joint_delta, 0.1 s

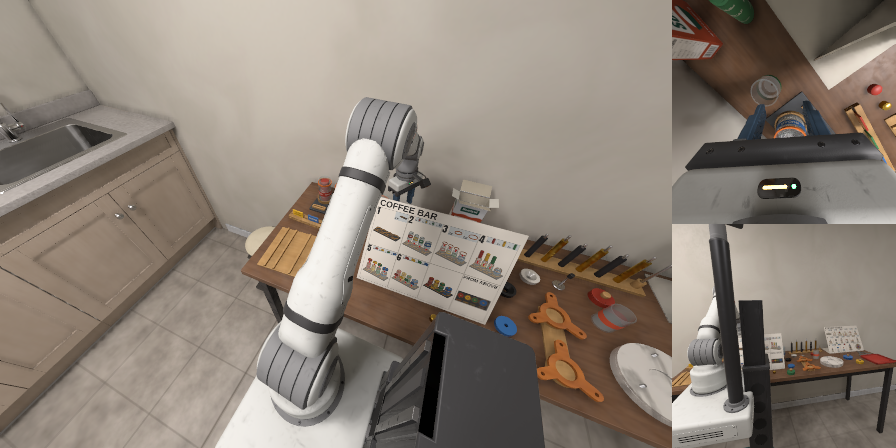R joints 93 41 84 -8 53 126, 0 -621 166, -11 -3 -99, 56 82 -8, 53. Torso joints 476. Base. Head -66 47. Camera -44 77 757, 28 -62 -73, -91 -41 0

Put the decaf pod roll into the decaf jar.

R538500502515499549500 B500500500 E500500
